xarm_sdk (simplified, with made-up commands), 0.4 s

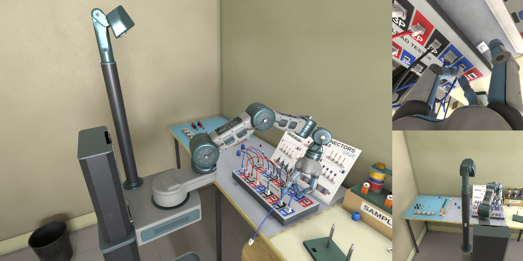R 598 -183 79, -33 -2 -95, -3 -100 3, 8, tips 0 -13 157, 97 0 156, 0 14 157, -97 0 156. Base. Camera -123 -681 731, 38 83 -40, 90 -44 -5
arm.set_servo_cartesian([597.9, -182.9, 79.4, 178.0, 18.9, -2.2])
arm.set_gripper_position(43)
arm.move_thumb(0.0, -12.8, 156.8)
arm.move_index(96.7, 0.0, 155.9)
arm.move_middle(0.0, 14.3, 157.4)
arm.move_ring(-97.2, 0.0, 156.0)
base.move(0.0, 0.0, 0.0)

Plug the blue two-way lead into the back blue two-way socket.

arm.set_servo_cartesian([602.8, -183.3, 73.0, 178.7, 19.0, -2.1])
arm.set_gripper_position(0)
arm.move_thumb(0.0, -7.1, 154.0)
arm.move_middle(0.0, 4.7, 152.9)
arm.move_ring(-96.8, 0.0, 156.4)
